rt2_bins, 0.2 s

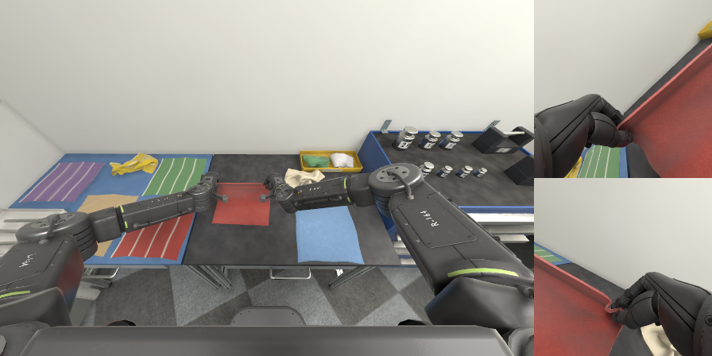R 600 -1 918, 35 34 -87, 93 0 37, 0, tips 13 30 105, 22 40 105, 5 39 105, -9 36 47, -18 35 43. L 601 216 919, 38 5 -93, -93 0 -38, 0, tips 12 -33 106, 20 -43 106, 4 -42 106, -8 -36 47, -18 -35 43. Base. Head 0 50. Camera 132 1 1526, 64 0 -77, 0 -100 0

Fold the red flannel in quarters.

0 125 128 127 128 126 128 255 128 128 128 128 128 128 128 128 128 128 128 128 128 128 128 125 129 127 128 126 127 254 128 128 128 128 128 128 128 128 128 128 128 128 128 128 128 128 128 128 128 128
